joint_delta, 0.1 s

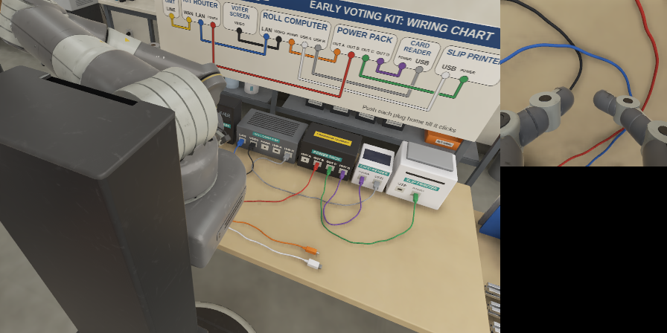R joints -77 83 -62 123 -55 -77 -1, 456 165 86, 2 7 -100, -91 42 1, 19, tips 0 -22 176, 30 125 157, 0 20 178, -30 125 157. Torso joints 929. Base. Camera -259 -245 775, 71 25 -66, 38 -92 6

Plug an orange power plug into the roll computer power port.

R424509500550529482365501t500500500m500500500r500499500 T498 B500500500
